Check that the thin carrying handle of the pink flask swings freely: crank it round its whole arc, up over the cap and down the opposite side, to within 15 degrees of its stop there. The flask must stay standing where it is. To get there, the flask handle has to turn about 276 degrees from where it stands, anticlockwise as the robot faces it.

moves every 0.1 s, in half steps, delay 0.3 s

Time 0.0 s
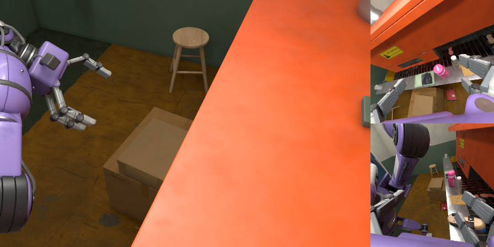C544 R427649289513539591586542469128e389700211 L452634410578563502477532408128e426620331

hold
R500496500 L500496500
R498486500e486478490 L498486500e498486500
R498472500e475458486 L496472501e496474501
R496458501500500498500e475446486 L496460501500500498500e494462501
R498450500e478440490 L498452502e490458502
R498444500e483434493 L498446502e488454502
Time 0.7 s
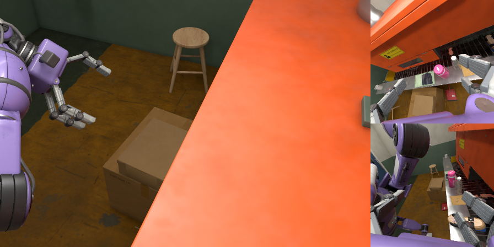C544 R426645289514539591586541469128e387695209 L452630410578563502477532408128e426617331

R498452500e483442497 L498450500e490458502
R498456500500500498500e483448497 L498456500e492460499
R500458500e484450499 L498458500500500498500e490460500
R500456500e484448501 L498456500e490460500
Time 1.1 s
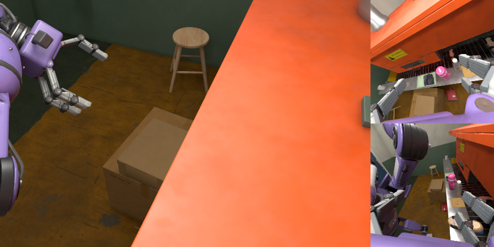C544 R426634289514540591586541469128e383682208 L451619410578562502478532408128e423607331

R498456500e482448501 L498456500e490460500
R498456500e480448501 L498456500e488460500
R498458500e480448501 L498458500e488460500
R498458500e478448504 L498458500e486462500
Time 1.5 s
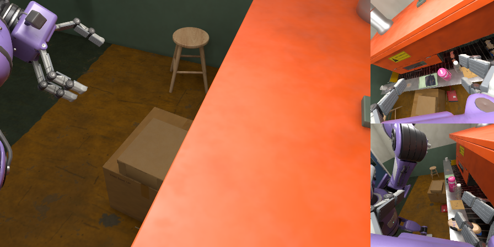C544 R425624289514539591586540469128e379671208 L450610410579561502478532408128e421598331

R498460502e479448506 L500458500e486464498
R500460502e477448506 L500460500e484466499
R502462500e475448506 L502464500e484470499
R504470497e473454509 L504470499e486478498
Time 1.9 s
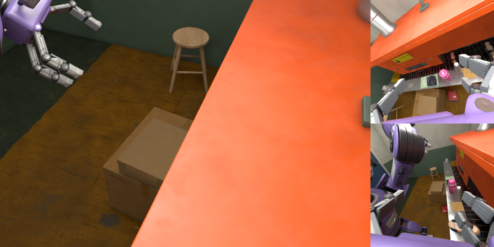C544 R425614290514539591586540470128e375659209 L450600410579561502478532408128e418590331

R506482497e469462511 L508480497500500502500e485488496
R510498496500502502500e477478508 L510494496e495500497
R510506496501502504500e490492502 L508504497500500502500e504508497
L506508497
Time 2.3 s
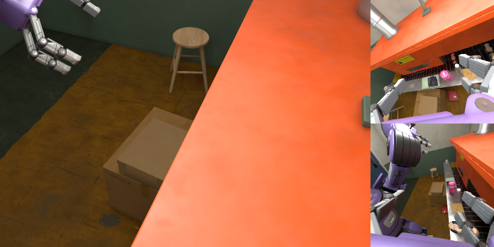C544 R425608289514539591586540470128e369649211 L451593410578562502478532408128e415585331

R500494500
hold
hold
L499504506509496507460e494504491
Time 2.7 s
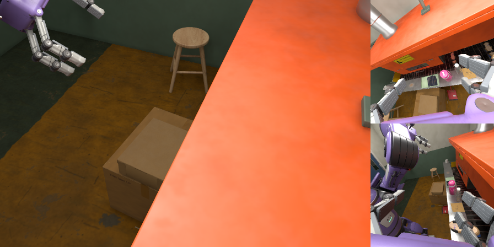C544 R427609289514539591585542469128e368649211 L453594409578563503477532408128e415587330

L508512511519492515460
L515520516528488524460
L516528524538482530500
L517534530549476536460
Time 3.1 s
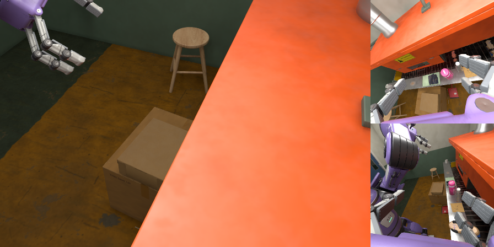C544 R426609289514539591585542469128e368648211 L453596411574566509478537410128e416589329

L520538531556474541460
L519542529558474545460
L519542527560476544460
L518544523560476542460
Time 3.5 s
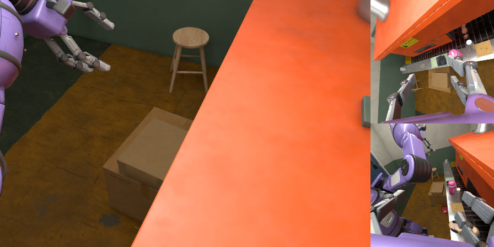C544 R427609289514539591585542469128e368648211 L456603417551574544478560423087e423610324

L516544520560476542467
L513546516560478542500
L512546512562480542500
L512546508562482542500
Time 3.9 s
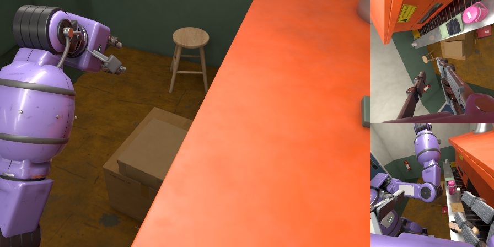C544 R427609289514539591585542469128e368648211 L460612422516557581466580450022e427642323

L511548506562484542500
L509550503564486542500
L506552499564488542500
L506554497562490542500
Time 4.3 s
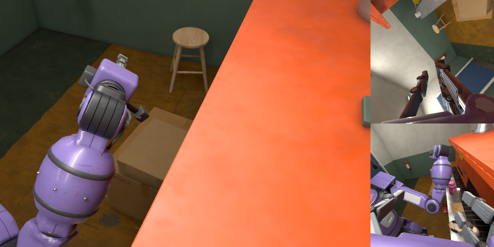C544 R427609289514539591585542469128e368648211 L463623424492515599444581483023e422676330

L503554493562490542500
L503556491562492542500
L500558490560494542500
L498558488558496545500
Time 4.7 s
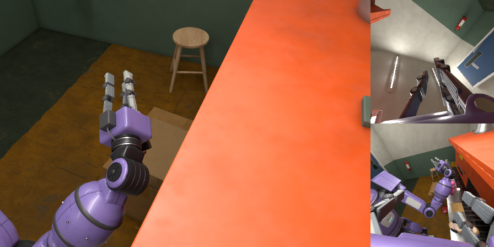C544 R427609289514539591585542469128e368648211 L464634423487464593421560512023e407705344

L497560484558496545500
L495562483558496545500
L495564483556496545500
L495564481554498545500
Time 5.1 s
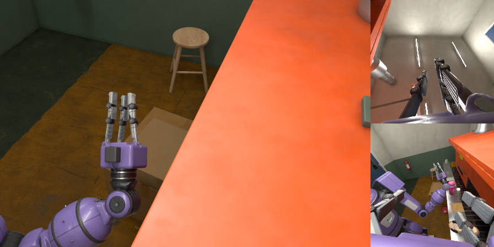C544 R427609289514539591585542469128e368648211 L465647419504426567406521528023e386725362

L492564479555498547500
L492566479553498548500
L492570477551496548500
L492570477551496546500
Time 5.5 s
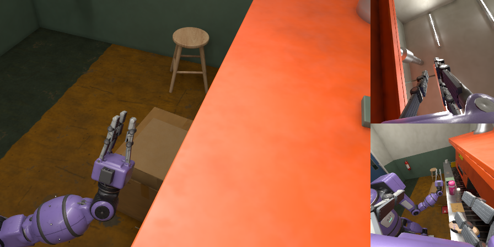C544 R427609289514539591585542469128e368648211 L464662415533412533407475526023e361733382

L494572475549496548500
L494574475547494549500
L494576477547494549500
L498578478547492549500
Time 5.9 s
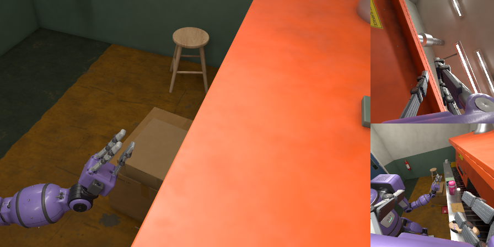C544 R427609289514539591585542469128e368648211 L462678410564423504423436507023e339731398

L501578480545490547500
L505580481544486545500
L509582484546484545500
L516584489544482545500
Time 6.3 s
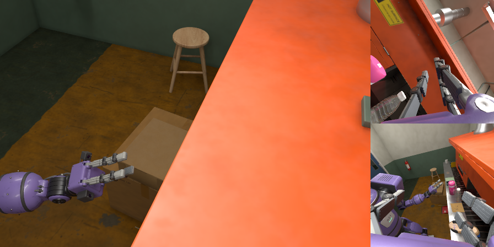C544 R427609289514539591585542469128e368648211 L461696405588453488452415477023e323725409

L523584492544480543500
L532582495544478541500
L536578498541476540500
L535570502537476536500e545520476
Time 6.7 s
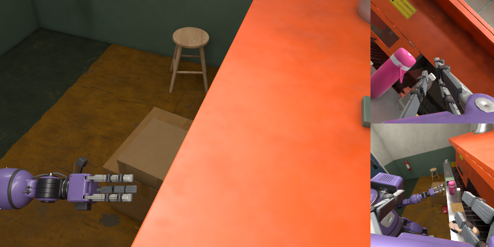C544 R426609289514539591585542469128e368648211 L465715402599489491486419444023e319723413

L533560502532478531500e547522468
L527548502525482526500e545520468
L521538503520484521500
L514524502515488514500
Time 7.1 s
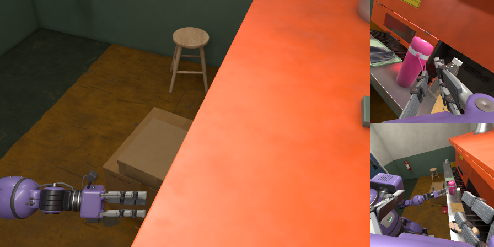C544 R426608289514539591585542469128e368648211 L472730402598515509517438423023e328727408

L510514500508494509500
L504508499503496506500
L502502500
hold
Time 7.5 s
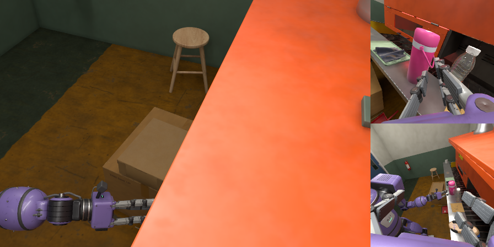C544 R427609289514539591585542469128e368648211 L476736403595525520530450419023e334730403

hold
L516506501
L531514503500498500500
L539514505
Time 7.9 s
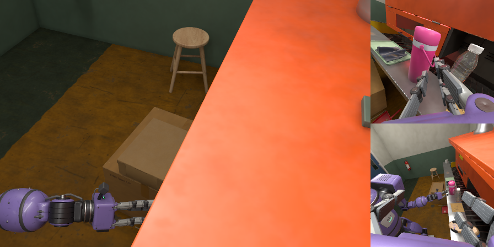C544 R427609289514539591585542469128e368648211 L476737403594526521532451419023e335730402

L540512507
L536508508
L530508507
L521508506
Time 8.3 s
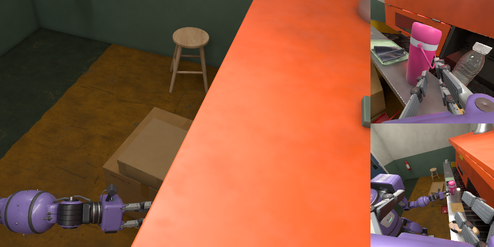C544 R427609289514539591585542469128e368648211 L484739404594526522532451419023e343731402

L517504503
L510498498498500498500
L505492495493502497500
L502486489487506494500
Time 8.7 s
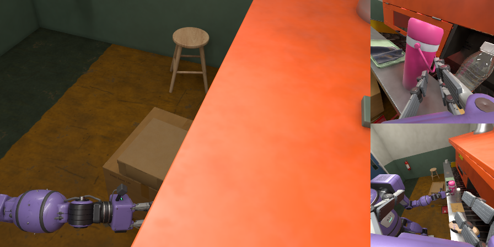C544 R427609289514539591585542469128e368648211 L489741405594526522532451419023e348731402

L504476485482508491500
L506468485476508490500
L507462485470506489500
L508458486464502492500
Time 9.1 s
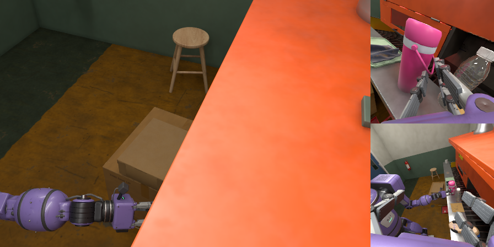C544 R427609289514539591585542469128e368648211 L490738403596523517527442423023e348731404

L506454489462500494500
L505452493459494497500e512502488
L504452497453490500500e517506471
L502450502448486503500
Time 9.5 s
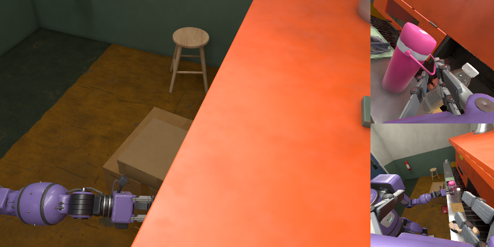C544 R427608289514539591585542469128e368648211 L492729400597520509522423440023e349730407

L502450510444482506500
L501450520439480509500
L500454526433478510500
L500460535427476511500e555502456
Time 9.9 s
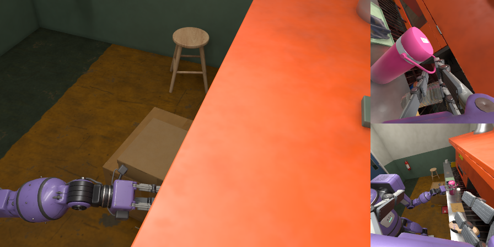C544 R427609289514539591585542469128e368648211 L492718401596526510527407476023e354732400

L499466541423476511500e564498459
L500472547423474511500e567492464
L498478549421470512500e568488468
L497486551418468508500e566486468
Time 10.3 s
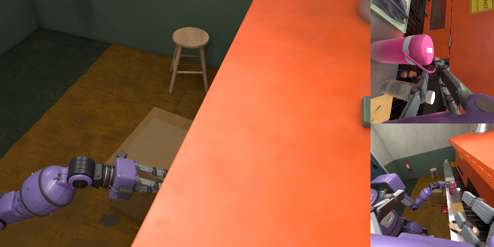C544 R427609289514539591585542469128e368648211 L492709408592538508534412533023e366732392

L497496553418468506500e559486467
L497502551415466502500e553486467
L495506552413464499500e547484466
L492518550410464497500e539486465
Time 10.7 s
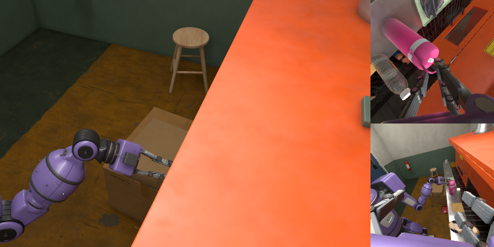C544 R427609289514539591585542469128e368648211 L491706419588547501525452584023e380729385

L494522548410464495500e537484465
L493528544410466495500e533484470
L495534541410468493500e530484475
L494540536410472493500e529484479
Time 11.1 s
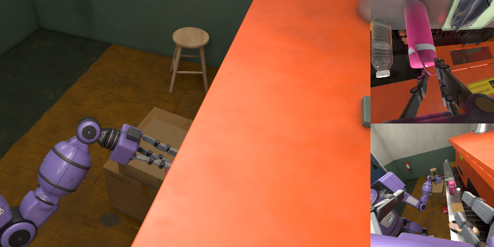C544 R427609289514539591585542469128e368648211 L490709430590543493499518598023e389726378

L495544529410474495500e528484483
L496548523412478497500e526486485
L497550519412480497500e524486488
L498552511415482498500e523486490
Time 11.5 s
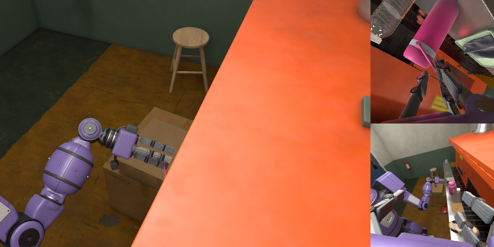C544 R427608289514539591585542469128e368648211 L489717438594531486484577562023e395722374

L499552504417484502500e521486490
L495554497418486506500e518488489
L494550491420486510500e518488489
L496546487429488512500e516488485
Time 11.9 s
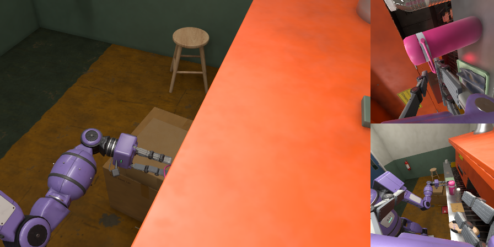C544 R427608289514539591585542469128e368648211 L488729440597519483481598499023e400719372

L497538484439490512500e512488486
L497532482451492510500e510492486
L497524484461494509500e508492486
L498518488473496507500
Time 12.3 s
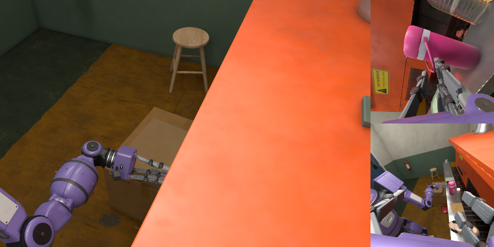C544 R427608289514539591585542469128e368648211 L487739438597516482477581447023e404717369

L499510492483498505500
L497508494490498504500
hold
hold
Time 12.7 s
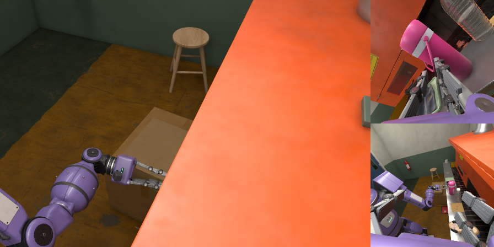C544 R427608289514539591585542469128e368648211 L487743435597517482475566429023e405716367

hold
L490498504502500500540
L479496506500500500540
L465492506500500500540
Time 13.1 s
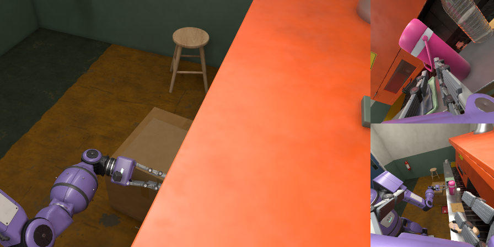C544 R427609289514539591585542469128e368648211 L487743435597517482475565428023e405715366

L453488508500500500540
L441478512500500500540
L437468513500500500540e488508500
L441460512500502500540
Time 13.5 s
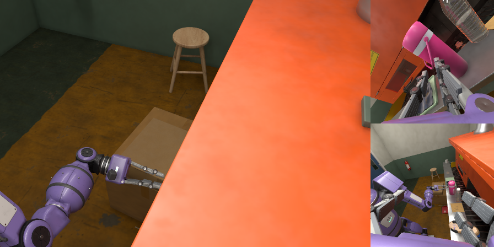C544 R427609289514539591585542469128e368648211 L479741436597517482475565428028e402717366

L449456509500502498540e481512505
L461462507500500498540e469518507
L474470504500500500540e477514506
L484482503500502500540
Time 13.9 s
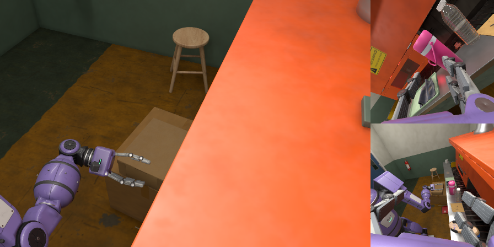C544 R427608289514539591585542469128e368648211 L466733438597518482475565428067e398719366

L494492501500502498528
L498498502500500498500
hold
hold
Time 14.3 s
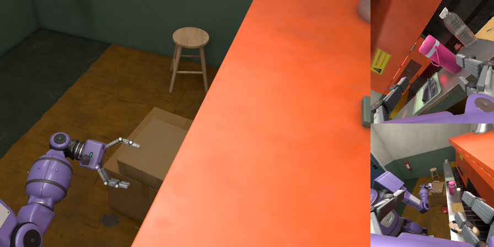C544 R427609289514539591585542469128e368648211 L462729439597517482475565428128e395721367

hold
hold
hold
hold
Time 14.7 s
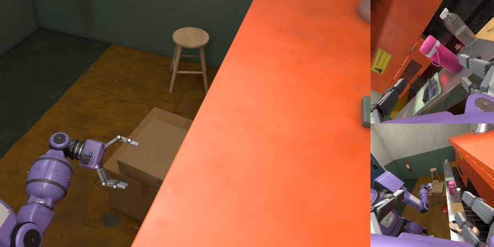C544 R427608289514539591585542469128e368648211 L462729439597517482475565428128e395721367

hold
hold
hold
hold
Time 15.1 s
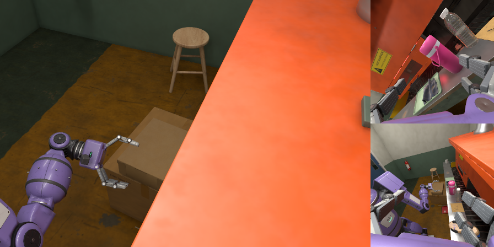C544 R427609289514539591585542469128e368648211 L462729439597517482475565428128e395721367

done
